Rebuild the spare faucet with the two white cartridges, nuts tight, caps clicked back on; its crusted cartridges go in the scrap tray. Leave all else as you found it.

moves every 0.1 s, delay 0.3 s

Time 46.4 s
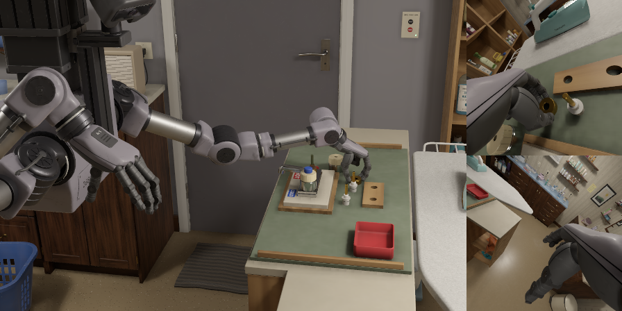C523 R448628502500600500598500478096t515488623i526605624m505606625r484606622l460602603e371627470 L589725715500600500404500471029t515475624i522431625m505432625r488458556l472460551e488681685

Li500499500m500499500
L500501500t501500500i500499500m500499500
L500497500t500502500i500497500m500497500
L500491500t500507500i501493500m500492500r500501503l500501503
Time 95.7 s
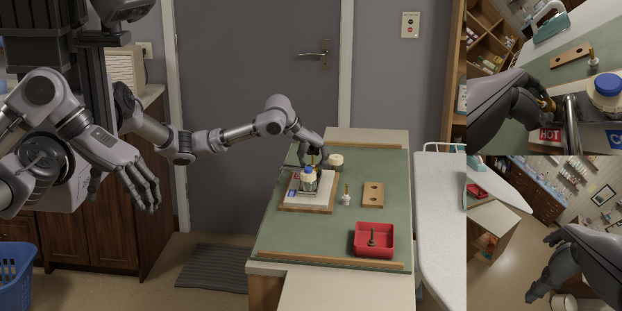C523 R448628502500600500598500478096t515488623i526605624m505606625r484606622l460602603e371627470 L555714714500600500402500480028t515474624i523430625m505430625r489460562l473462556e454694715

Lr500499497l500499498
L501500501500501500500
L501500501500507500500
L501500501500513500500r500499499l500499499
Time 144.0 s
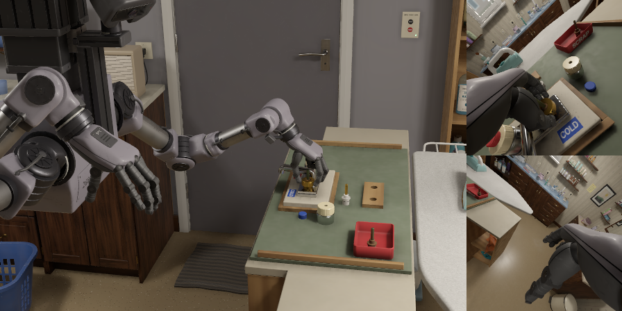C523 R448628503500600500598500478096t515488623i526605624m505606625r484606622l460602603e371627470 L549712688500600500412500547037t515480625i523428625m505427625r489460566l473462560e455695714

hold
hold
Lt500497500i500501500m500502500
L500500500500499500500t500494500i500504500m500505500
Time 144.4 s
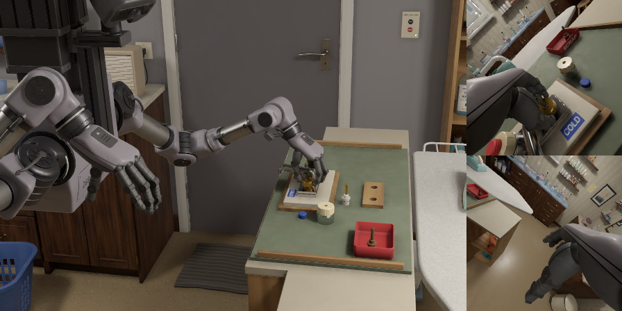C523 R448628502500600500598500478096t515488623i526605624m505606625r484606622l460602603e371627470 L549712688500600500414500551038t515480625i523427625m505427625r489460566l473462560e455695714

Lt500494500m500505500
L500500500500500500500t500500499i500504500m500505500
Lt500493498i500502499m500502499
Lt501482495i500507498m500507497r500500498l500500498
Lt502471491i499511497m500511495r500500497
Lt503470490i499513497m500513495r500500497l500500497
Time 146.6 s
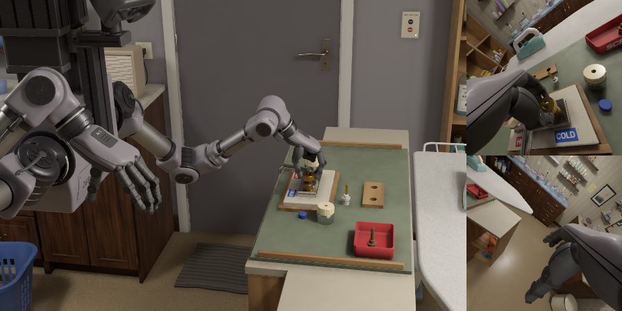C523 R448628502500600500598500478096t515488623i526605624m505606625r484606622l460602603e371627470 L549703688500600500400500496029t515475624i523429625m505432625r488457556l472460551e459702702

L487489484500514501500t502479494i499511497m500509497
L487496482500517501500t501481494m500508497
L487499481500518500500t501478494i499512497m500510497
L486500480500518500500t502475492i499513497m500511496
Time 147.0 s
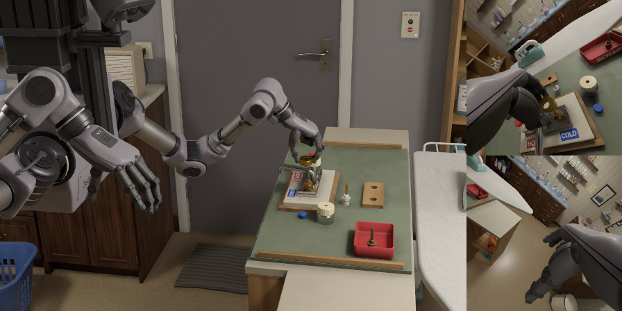C523 R448628502500600500598500478096t515488623i526605624m505606625r484606622l460602603e371627470 L545693683500600500400500508030t516475624i523429625m505431625r488457556l472460551e462698704

L486501480499518500500t503472491i499515497m500512496
L487501482499518500500i499515496
L488502483499518500500t503473491
L490503484500518500500
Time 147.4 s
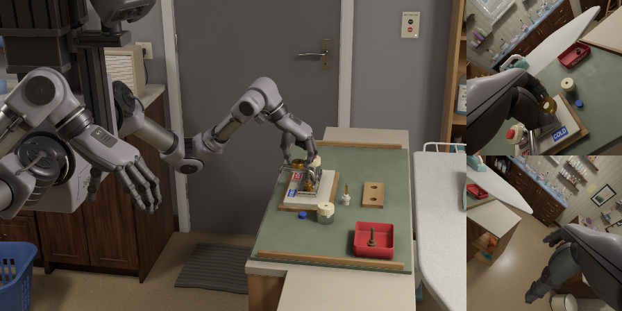C523 R448628502500600500598500478096t515488623i526605624m505606625r484606622l460602603e371627470 L539692675500600500406500533029t515474624i523429625m505431625r488457556l472460551e459697708

L491506486500518500500
L491509488500517501500t503476492i499513497m500511496
L489517486499514501500t502480494i499511497m500509497
L489527483499510500500t502481494i499510497m500508497
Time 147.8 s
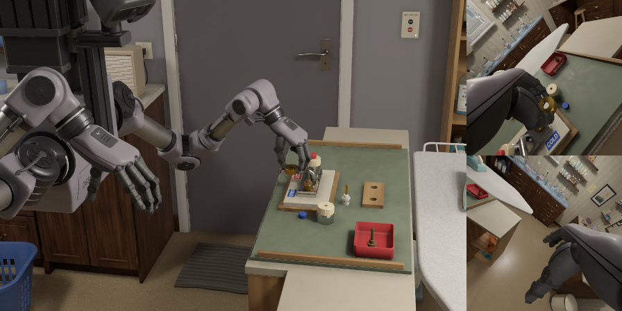C523 R448628502500600500598500478096t515488623i526605624m505606625r484606622l460602603e371627470 L534694669501600500418500557029t515475624i523429625m505431625r488457556l472460551e457696711

L489540484
L492548488i499510498
L495548493
L497544497
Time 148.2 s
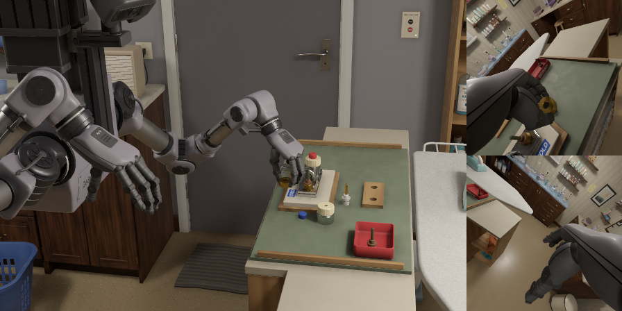C523 R448628502500600500598500478096t515488623i526605624m505606625r484606622l460602603e371627470 L529705663500600500427500568030t515475624i523429625m505431625r488457556l472460551e452702708

L499533500t502480494i499511497m500509497
L500522500t502481495
L501511500
hold
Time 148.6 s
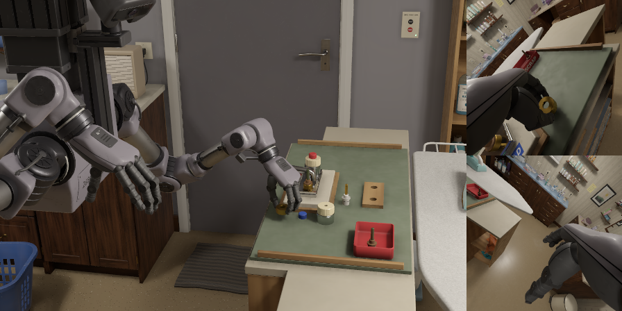C523 R448628502500600500598500478096t515488623i526605624m505606625r484606622l460602603e371627470 L528723661500600499427500568030t515475624i523429625m505431625r488457556l472460551e443711701

hold
hold
hold
Lt501490498i500505499m500504499
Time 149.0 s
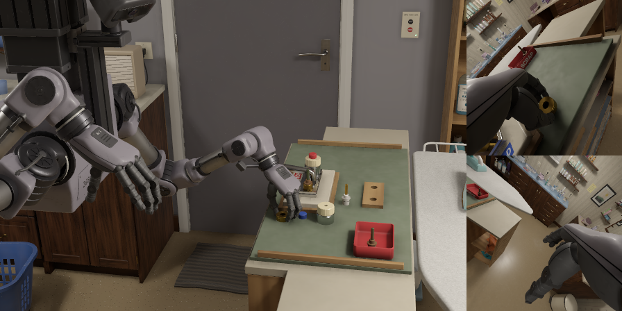C523 R448628502500600500598500478096t515488623i526605624m505606625r484606622l460602603e371627470 L528726661500600500427500568030t515475624i523429625m505431625r488457556l472460551e441712700

L500500500t500499500i500501500m500501500
Lt500501500i500499500m500499500
hold
Lt500500499i500499500m500499500
L500499500t500501500i500499500m500499500
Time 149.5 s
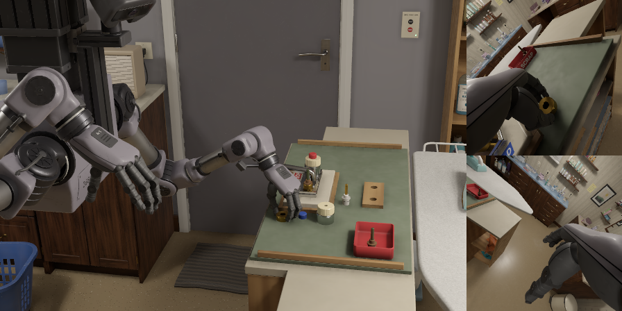C523 R448628502500600500598500478096t515488623i526605624m505606625r484606622l460602603e371627470 L528726661500600500427500568033t515477625i523428625m505430625r488457556l472460551e441712700

L500496500t500505500i500495500m500494500
L500490500t500508500i501493500m500492500r500502504l500501504
L501478501t500506500m500494500r500501505
L502466503i500498500r500501505l500501504
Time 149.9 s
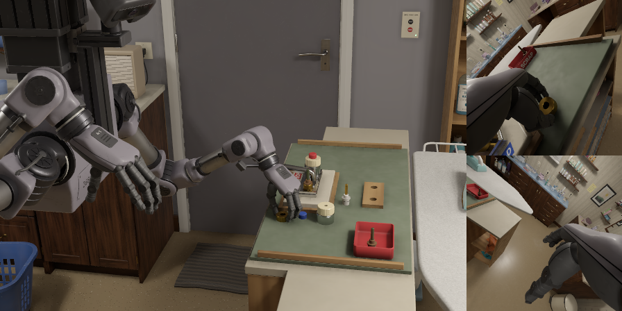C523 R448628502500600500598500478096t515488623i526605624m505606625r484606622l460602603e371627470 L528725661500600500427500568037t515479624i523426625m505428625r488457556l472460551e442712700

L506455508r500501505l500501504
L509451513i500501500r500501504l500501504
L513460518500496500500r500501504l500501503
L514473520499491499500r500501502l500501502
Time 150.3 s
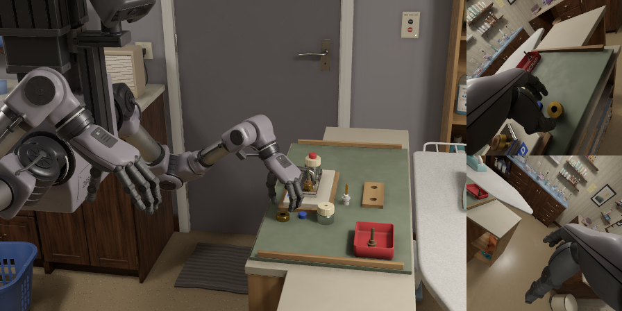C523 R448628502500600500598500478096t515488623i526605624m505606625r484606622l460602603e371627470 L529712663500600500427500568049t515485624i523421625m505422625r488458562l473461556e448706705

L514485520499486499500
L514491521499483498500
L516497522499482498500
L518499526499483497500
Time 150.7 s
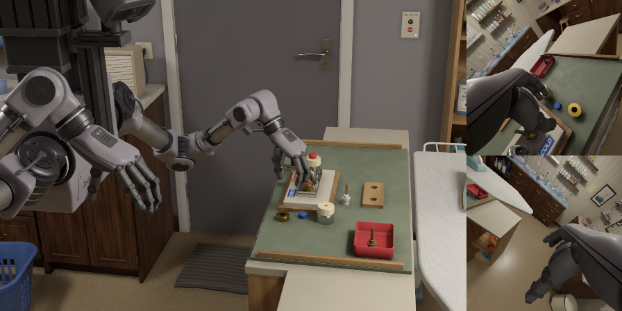C523 R448628502500600500598500478096t515488623i526605624m505606625r484606622l460602603e371627470 L535699670501600499419501559048t515485624i523422625m505422625r489460566l473462559e454696713

L521500531499482497500
L520501530499483498500
L516501523500487498500
L512500516500491499500
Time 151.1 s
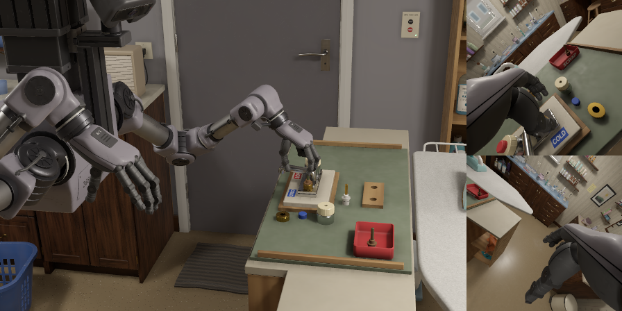C523 R448628502500600500598500478096t515488623i526605624m505606625r484606622l460602603e371627470 L543698681505600498407505537048t515485624i523422625m505422625r489460566l473462560e453694716

L506500508500495499500
hold
hold
L500500500
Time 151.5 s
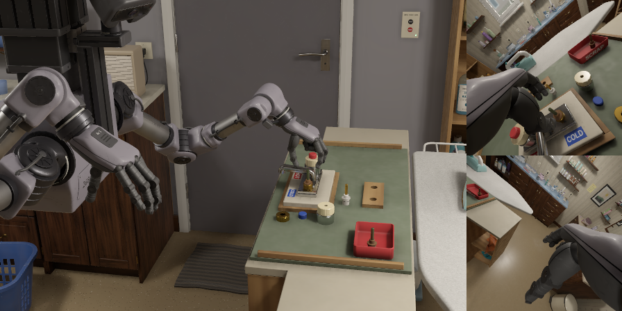C523 R448628502500600500598500478096t515488623i526605624m505606625r484606622l460602603e371627470 L549698688507600498403507523048t515485624i523422625m505422625r489460566l473462560e455693716

hold
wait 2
L499509500t500496500i500503500m500503500
L498518500t500493500i499506500m500507500
L498525500t500490500i499509500m500510500
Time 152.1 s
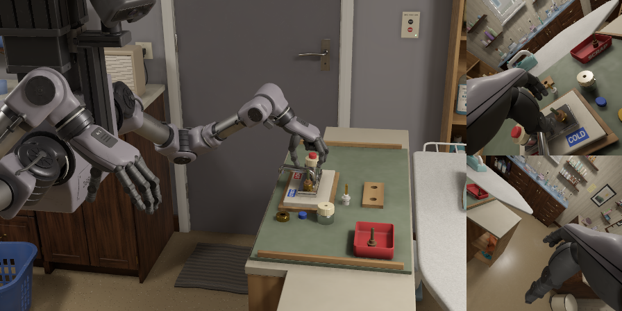C523 R448628502500600500598500478096t515488623i526605624m505606625r484606622l460602603e371627470 L549698688507600498403507523048t515485624i523422625m505422625r489460566l473462560e455694716

L499524500t500489500i499510500m500511500
L500520500t500491500i499509500m500505500
L500514500t500497500i500504500m500505500
L500507500m500501500
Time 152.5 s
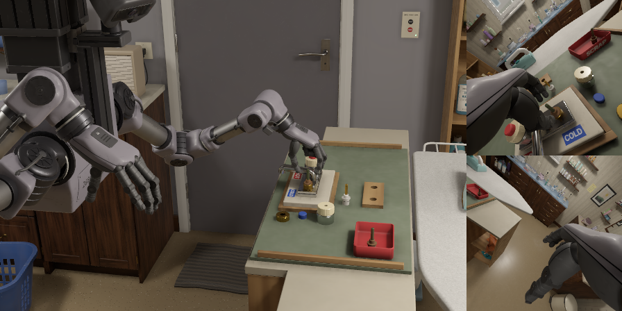C523 R448628502500600500598500478096t515488623i526605624m505606625r484606622l460602603e371627470 L548706688507600498403507523032t515477624i523429625m505430625r489460566l473462560e451697715

Lt501491497i500504499m500506498r500500499l500500499
Lt500499500i500501500m500501500r500500501l501500500
Lt501496499i500501500m500502499r500500501
Lt500504501i500499501m500499501
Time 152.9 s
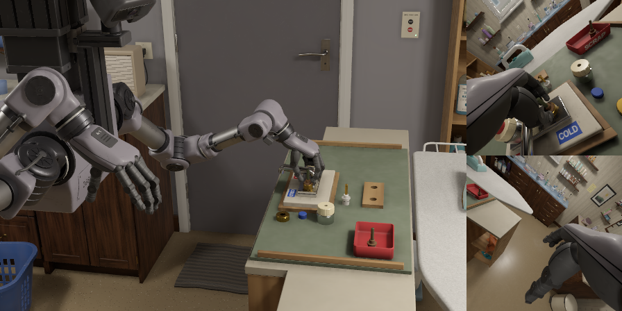C523 R448628502500600500598500478096t515488623i526605624m505606625r484606622l460602603e371627470 L548711688507600498403507523021t515471624i522435625m505436625r489460566l473462560e449698714

L499500500t500499501i500503501m500503501
L498501499t500498501i500504500
Li499506500m500505500
Lt500495500i500502500m500506500
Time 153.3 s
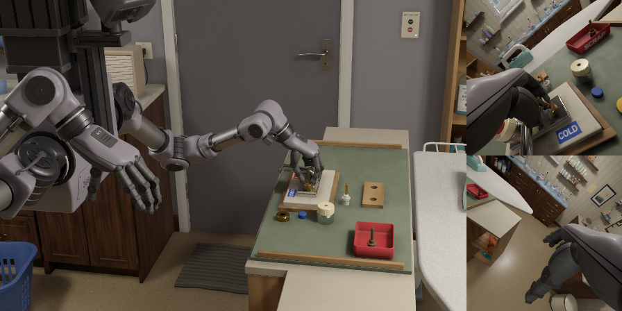C523 R448628502500600500598500478096t515488623i526605624m505606625r484606622l460602603e371627470 L548711688507600498403507523016t515469624i522437626m505438625r489460566l473463559e449698714

Lt500496500m500501500
Lt500496500m500499499
Lt500492497i499507498m500506497r500500499
Lt502478491i499515495m500515494r500500497l500500498
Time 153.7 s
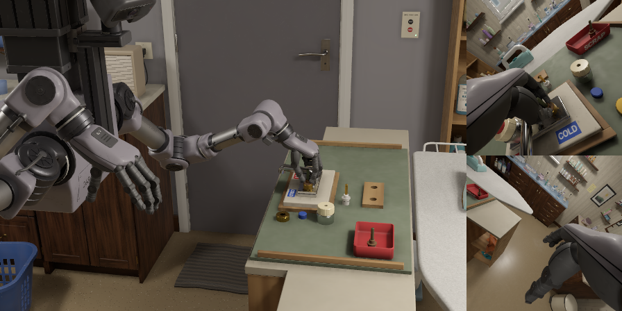C523 R448628502500600500598500478096t515488623i526605624m505606625r484606622l460602603e371627470 L548711688507600498403508523009t515464625i522440626m505442626r489460566l473463559e449698714

Lt504466482i498522491m500521490
Lt505464479i498523489m500521488r500500497l500500497
Lt505464479i498522490r500500497
Lr500500497l500500498
